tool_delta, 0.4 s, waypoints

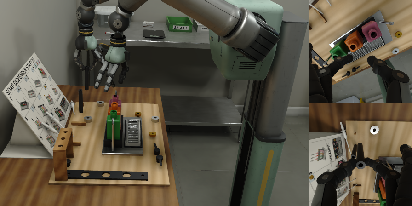R -269 550 1482, -1 100 -1, 99 1 15, 11, tips 0 -15 144, 23 80 144, 0 14 146, -23 89 140. L -115 527 1275, -1 100 -1, 55 1 83, 27, tips 0 23 144, 23 -91 138, 0 -22 146, -23 -91 138. Base. Camera 764, 3 43 90, 100 -6 0

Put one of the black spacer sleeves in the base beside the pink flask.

R426572429500500530489t500512495i500498501m500482492r500500500 L420426486500499449504t500502500i500490492m500499500r500489492 B500500500
